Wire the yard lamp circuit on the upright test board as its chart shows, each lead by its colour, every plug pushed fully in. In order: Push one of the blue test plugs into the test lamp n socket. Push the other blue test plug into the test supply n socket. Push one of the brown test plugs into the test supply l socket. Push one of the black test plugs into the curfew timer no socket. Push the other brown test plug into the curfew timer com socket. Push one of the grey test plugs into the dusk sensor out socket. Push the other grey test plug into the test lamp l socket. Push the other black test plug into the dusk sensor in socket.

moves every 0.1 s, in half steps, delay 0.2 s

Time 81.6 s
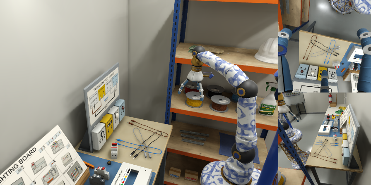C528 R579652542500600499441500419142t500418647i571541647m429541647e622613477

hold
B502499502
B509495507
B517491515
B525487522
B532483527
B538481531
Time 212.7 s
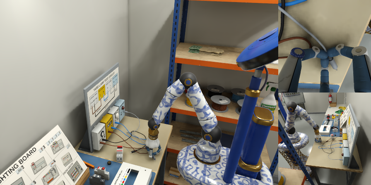C528 R520755518500600500570500429000t500500630i511508631m491505630e564624525

Rt500506496i492494494m509494494
hold
Rt500507495
Ri491494493
hold
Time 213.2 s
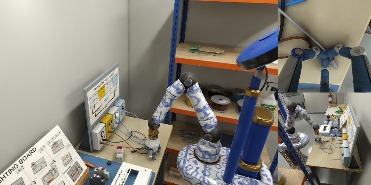C528 R520755518500600500570500429000t500500631i509506631m491506630e564624525

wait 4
R500494500
R500482500
R502454502500502500500
R501424504500506500500
R496404513500528500500t500508494i490493492m511493492
R490402526500550500500t500510493i487491490m513492490
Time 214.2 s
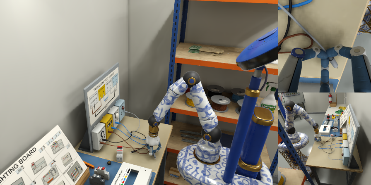C528 R520748518500600500569500428000t500500631i509506631m491506631e569622524

R482422548498562500500t500512490i485490487m515490487
R472450565498566500500t500514489i483489485m517489485
R469474572498568498500t500515487i481488482m519488482
R471490572500566498500t500517485i479487479m521487479
R471496570500566500500i479486479
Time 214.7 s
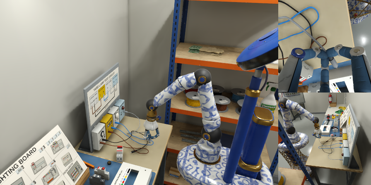C528 R515728530499600499525500403000t500500631i509506631m492506631e581616518

R473498567498566502500
R473500567499566504500
R473500567499566504500
R473500567497566507500
R473500567497566507500
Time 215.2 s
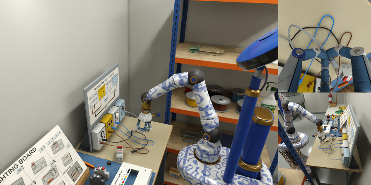C528 R507727549498600498462498407000t500501631i509507631m492506631e574620526

R471500572499566506500
R468500576499566508500
R461504582502564510500
R453512583502560510500
R438526579501546508500
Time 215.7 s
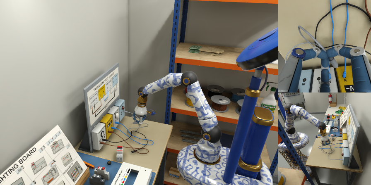C528 R499728569491600500415492448000t500501631i509507631m492506631e568626533

R431538572503528506500
R435542549503512504500
R448538529503502504500
R468524513
R485512505
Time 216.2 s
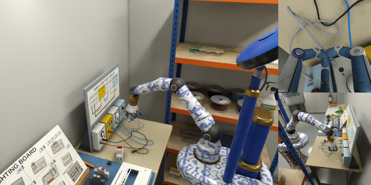C528 R482736587488599504403489476000t500501631i509507631m492506631e554640543

Rt500515486i480487481m520487481
Rt500512490i484489486m516490486
Rt500509494i489492492m511492492
Rt500507495i490493493m510493493
hold
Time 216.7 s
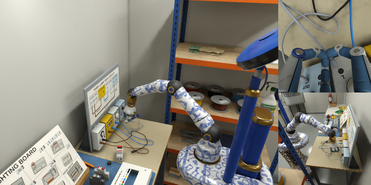C528 R479739588487599505404488476000t500501631i509506631m492506631e551645545

R494498501t500508494
R490498502500502500500
R486498500
R484498501500502500500
R486500500500502500500
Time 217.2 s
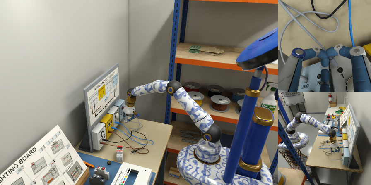C528 R478739589487599505404488476000t500500632i509506632m492506631e550646545

R488500502
R492502503
R494502503500502502500
R494500503501502506500
R494498501504500512500
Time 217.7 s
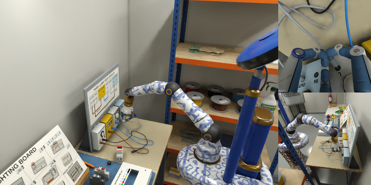C528 R474739589487599505403488477000t500500632i509506632m492506631e548648545

R494498501507500519500
R494496501508500525500t500510493i488492491m512492491
R496496501509500527500t500512491i486491488m514491488
R496496501511500527500t500513489i483490485m516490486
R496498503508500521500t500515487i481489483m518489483
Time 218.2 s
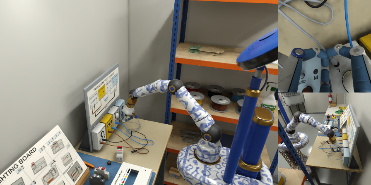C528 R473739590471595510406474477000t500500632i509506632m492506632e552643544

R496498501504500513500t500517485i479488480m520488480
R496498503503500508500t500518483i478487477m522487477
Rm522487478
hold
Rt500518484i478487478
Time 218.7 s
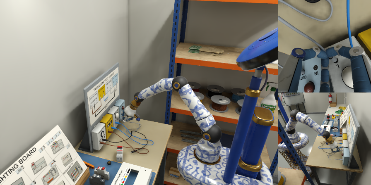C528 R473738590458590515411463475000t500500631i509506631m492506631e558638544

R494500501
R490500502
R487500504
R483500505
R481498505
R479498506
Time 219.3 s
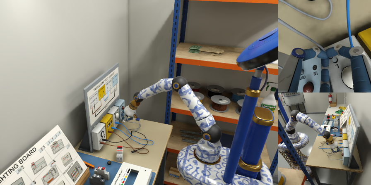C528 R472738590459590515411463475000t500500631i509505631m492506631e557639545

R479500506
R485500505
Ri478488479
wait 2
R490500504t500515486i480490482m519488481
R494500503t500500495i492497492m507495491
R496498501t500482501i507505500m492504499
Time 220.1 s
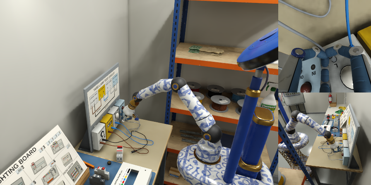C528 R470738591458590515411463475000t500500631i509504631m492505631e556640545

R500500500t500478501i513509502m486508501
R504500499t500475503i514512504m487508503
R506494499t500484501
R519472491t500495500i504503501
R535450476500498498500t500501500i500500501
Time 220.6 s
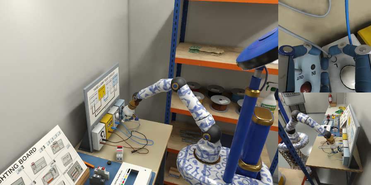C528 R470738591458590515411463475020t500483632i517508631m484509630e556640545

R549446451499494494500i499499500
R553456428496492488500
R548476409493488483500t500501500
R542494398492486479500
R537504392494484477500
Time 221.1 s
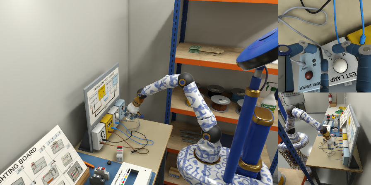C528 R480727581461591513410466473035t500474633i522513633m478512632e565629537

R537504392494482475500
R537506392493482473500
R537508392495482472500
R537516394496482474500
R540528398496484478500
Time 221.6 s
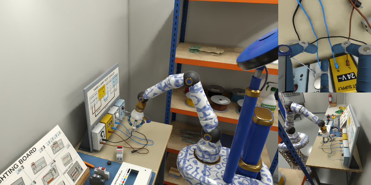C528 R491727552480598503410483460034t500475633i522513633m478512632e569622525

R538538411497488482500
R534540423497490484500
R524532447
R515522469499498496500
R508510487
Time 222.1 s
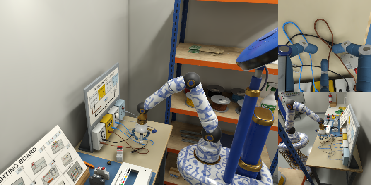C528 R501734528497600500414497449034t500475633i522513633m478512632e566621517

R501502496
hold
hold
R500514500
R500530500
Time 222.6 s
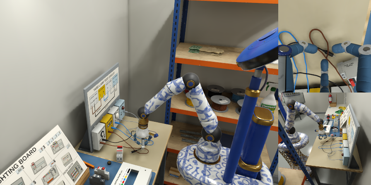C528 R504738522500600500415500448034t500475633i522513633m478512632e566621516

R500552498
R502568498
R502558498
R500536500
R500518500
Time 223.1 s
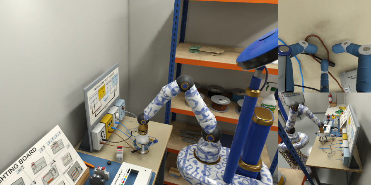C528 R504751521500600500415500448034t500475633i522513633m478512632e559625518

R500508500
hold
Rm500501501
hold
hold
R502508500
